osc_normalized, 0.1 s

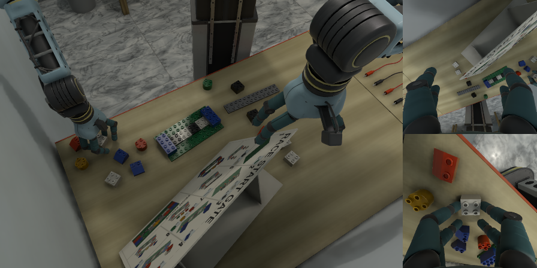R 305 -377 21, 6 13 -99, -90 43 0, 29, tips 19 -21 131, 19 24 132, -19 22 131, -19 -22 131. L 462 60 331, 0 0 -100, -2 -100 0, 112, tips 19 66 131, 19 -66 131, -19 -66 131, -19 66 131. Base. Camera 715 -125 792, -48 3 -88, 6 100 0

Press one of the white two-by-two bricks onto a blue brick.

[0.000, 0.000, 0.000, 0.000, 0.000, 0.000, 0.78, 0.000, 0.059, -0.021, 0.000, -0.073, -0.031, 0.000, -0.071, -0.032, 0.000, 0.074, -0.035, 0.000, 0.000, 0.000, 0.000, 0.000, 0.000, -1.00, 0.000, 0.000, 0.000, 0.000, 0.000, 0.000, 0.000, 0.000, 0.000, 0.000, 0.000, 0.000, 0.000, 0.000, 0.000]
